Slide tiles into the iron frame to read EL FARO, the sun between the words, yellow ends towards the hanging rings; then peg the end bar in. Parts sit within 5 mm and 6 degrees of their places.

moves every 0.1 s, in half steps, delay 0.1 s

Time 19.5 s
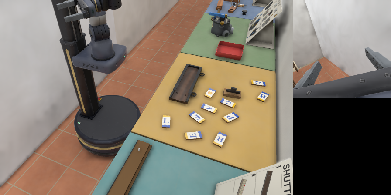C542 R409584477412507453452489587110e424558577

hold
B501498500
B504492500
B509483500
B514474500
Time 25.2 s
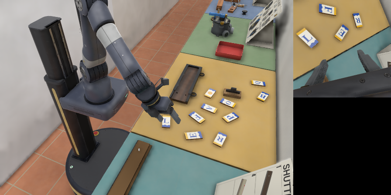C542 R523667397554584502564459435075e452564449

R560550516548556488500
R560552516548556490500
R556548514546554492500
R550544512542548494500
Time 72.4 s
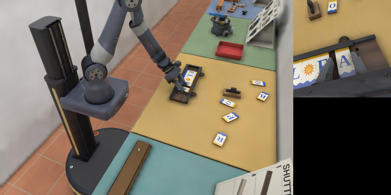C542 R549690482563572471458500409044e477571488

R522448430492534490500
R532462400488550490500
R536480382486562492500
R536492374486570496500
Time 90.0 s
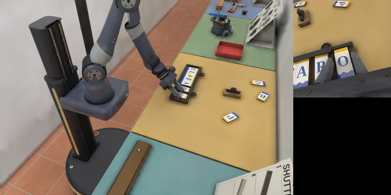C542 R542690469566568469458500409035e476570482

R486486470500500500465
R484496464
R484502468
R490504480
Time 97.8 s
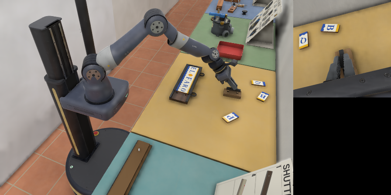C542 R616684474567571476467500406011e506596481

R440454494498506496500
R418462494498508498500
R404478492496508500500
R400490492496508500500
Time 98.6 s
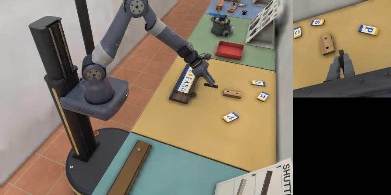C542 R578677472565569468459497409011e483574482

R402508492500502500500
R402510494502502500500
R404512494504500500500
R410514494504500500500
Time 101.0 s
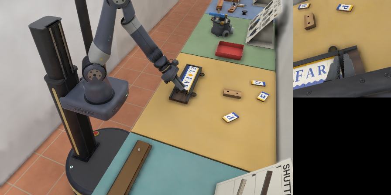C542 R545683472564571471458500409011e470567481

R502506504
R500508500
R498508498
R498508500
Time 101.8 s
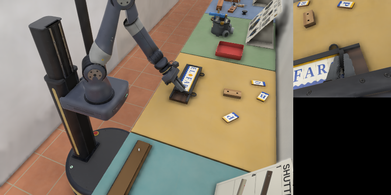C542 R545687473564571471458500409011e473568483

hold
hold
hold
hold
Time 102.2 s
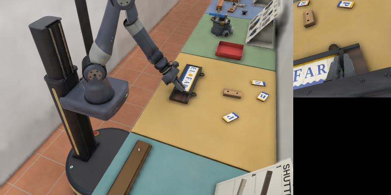C542 R545687473564571471458500409011e473568483

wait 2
R498502500
R496504500500500498500
R498508500
R498508498
R498508500
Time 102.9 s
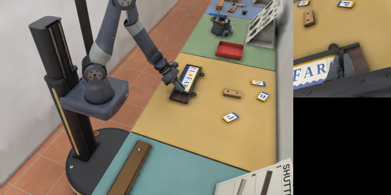C542 R545688473564571470458500409011e475569483

R498506500
R498506500
R498504500
R498502500
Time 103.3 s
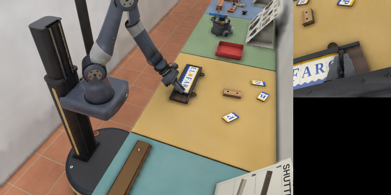C542 R545690473564570470458500409011e476570484

hold
hold
R498498500
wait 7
R498498500500500500519
hold
hold
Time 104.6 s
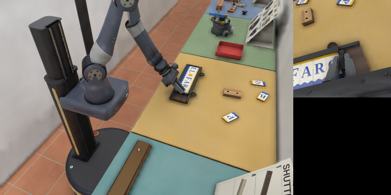C542 R545690473564570470458500409024e476570484

R498500498
hold
R498492498
R498478498500500500540
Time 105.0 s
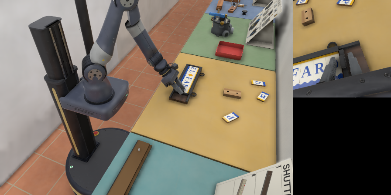C542 R545689473564571470458500409030e476570483

R494460500
R488444504
R474428510
R462416514
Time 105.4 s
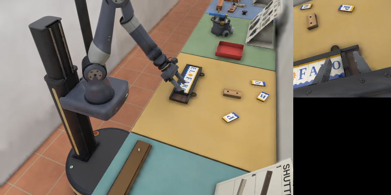C542 R542678474565570470458500409062e462564481

R456418516
R458430518500500502500
R466448514
R476466508
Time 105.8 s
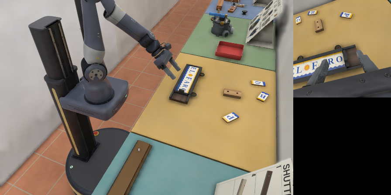C542 R534662478565570471459500409070e442559476

R488484502
R496494500
hold
hold
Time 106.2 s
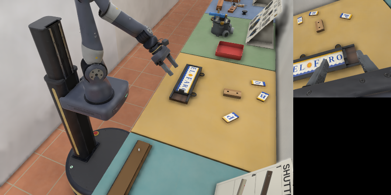C542 R532660479564571470459500409070e439559475

hold
hold
hold
hold
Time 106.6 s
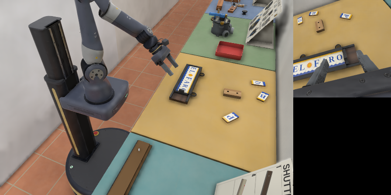C542 R532660479564571470458500409070e439559475

hold
hold
hold
hold
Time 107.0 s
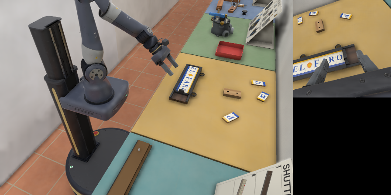C542 R533660479564571470458500409070e439559475

done
